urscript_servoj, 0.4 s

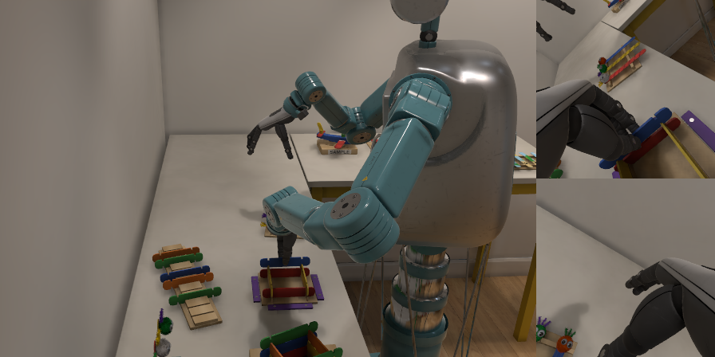R joints 40 23 -42 126 15 -107 49, 456 -122 952, 0 0 -100, 100 0 0, 96, tips 15 -12 123, 21 106 124, 4 106 125. L joints 28 69 -58 124 72 -39 -27, 320 204 820, -1 -4 -100, -35 94 -3, 0, tips 15 -40 124, 24 -53 125, 6 -53 125. Torso joints 318. Base. Camera 56 1287 1508, 25 -88 -40, -96 -28 2
servoj([0.7025, 0.3956, -0.7245, 2.1960, 0.2630, -1.8716, 0.8556]) # right
rq_move(0) # right
set_thumb([0.015, -0.012, 0.123]) # right
set_index([0.021, 0.106, 0.124]) # right
set_middle([0.004, 0.106, 0.125]) # right
servoj([0.4901, 1.2024, -1.0052, 2.1625, 1.2521, -0.6807, -0.4678]) # left
rq_move(255) # left
set_thumb([0.015, -0.040, 0.124]) # left
set_index([0.024, -0.053, 0.125]) # left
set_middle([0.006, -0.053, 0.125]) # left
set_torso([0.318])
set_base([0.000, 0.000, 0.0000])

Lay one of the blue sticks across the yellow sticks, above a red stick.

servoj([0.4824, 1.1920, -1.0116, 2.1446, 1.2471, -0.6704, -0.4797]) # left
set_thumb([0.016, -0.050, 0.121]) # left
set_index([0.023, -0.049, 0.123]) # left
set_middle([0.005, -0.047, 0.123]) # left
